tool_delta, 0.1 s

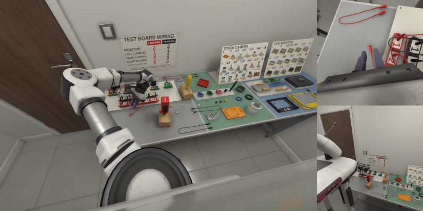R -174 579 442, -47 80 -38, -63 0 77, 22. Base. Head -11 52. Camera 655, 0 79 61, 100 0 0

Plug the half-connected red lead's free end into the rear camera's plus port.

R490500513500502500500 B500500500 E500500
